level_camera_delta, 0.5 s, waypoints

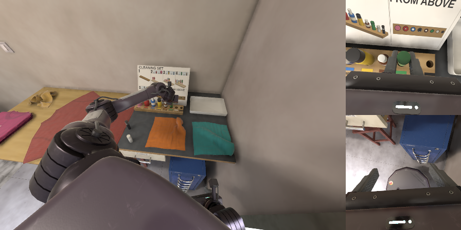R 99 624 85, -28 83 48, 96 23 17, 110. L -11 583 661, 7 78 62, 99 0 -12, 23. Base. Head 38 48. Camera 670, 0 75 66, 100 0 0

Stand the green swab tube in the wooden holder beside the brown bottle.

R501500500500500500500 L500514500500500500495 B500499500
